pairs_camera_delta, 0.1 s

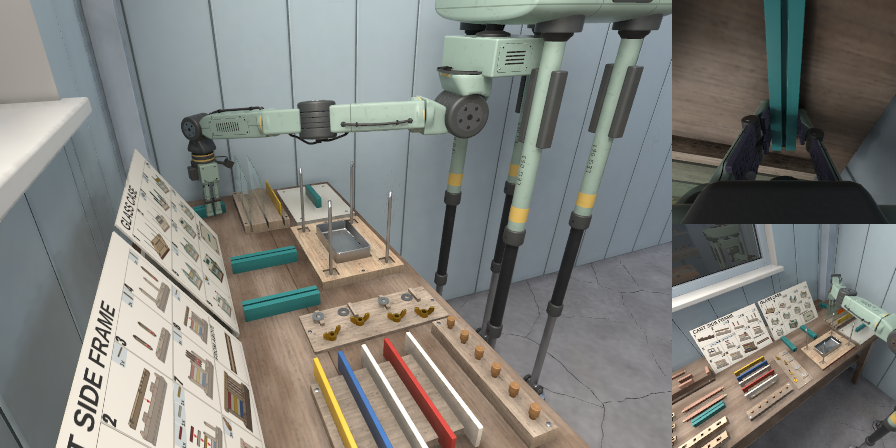R -380 -51 1236, 1 89 45, -55 -37 75, 29. Base. Camera 1252, -1 -89 -45

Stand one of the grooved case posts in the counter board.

position x=+0 y=-18 z=-9 grip=-28
